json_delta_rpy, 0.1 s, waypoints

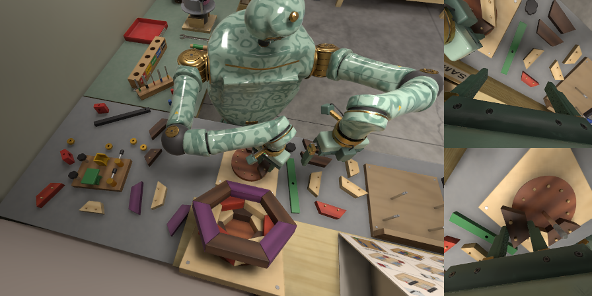R 441 -3 102, 0 1 -100, -73 -68 0, 36. L 498 137 235, 0 0 -100, -4 100 0, 110. Base. Camera 759 -179 790, -50 3 -87, 7 100 -1

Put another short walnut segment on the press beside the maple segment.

{"right": {"position": {"x": -1.9, "y": 0.1, "z": -13.9}, "grip": 0.24}, "left": {"position": {"x": -0.8, "y": -0.2, "z": -0.2}, "rotation": {"roll": 0.2, "pitch": -0.1, "yaw": 0.1}}, "base": {"forward": 0.3, "left": -0.3, "turn_left": 0.0}}
